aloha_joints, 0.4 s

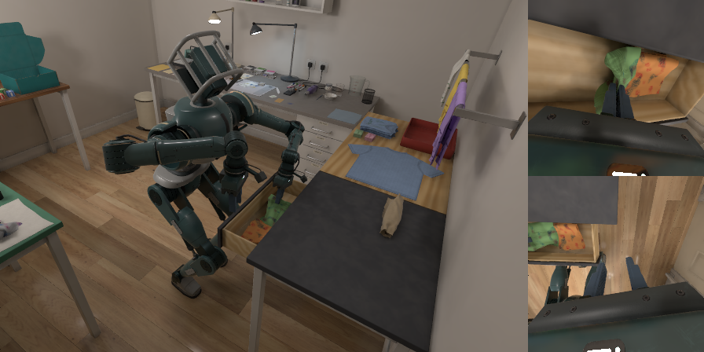R joints 143 59 -126 108 -63 94 26, 400 -304 977, 1 0 -100, 25 -97 0, 36. L joints 61 40 -76 116 74 -77 71, 379 70 728, 0 -32 -95, -1 -95 32, 3. Torso joints 247. Base. Camera 813 -915 1592, -38 73 -57, 86 50 6
[1.071, 0.706, -1.325, 2.032, 1.294, -1.348, 1.242, 0.03, 2.501, 1.038, -2.195, 1.882, -1.102, 1.638, 0.461, 0.32, 0.247, 0.000, 0.000, 0.000]

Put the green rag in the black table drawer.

[1.047, 0.741, -1.349, 2.025, 1.260, -1.345, 1.212, 0.00, 2.501, 1.038, -2.195, 1.882, -1.102, 1.638, 0.461, 0.32, 0.247, 0.000, 0.000, 0.000]
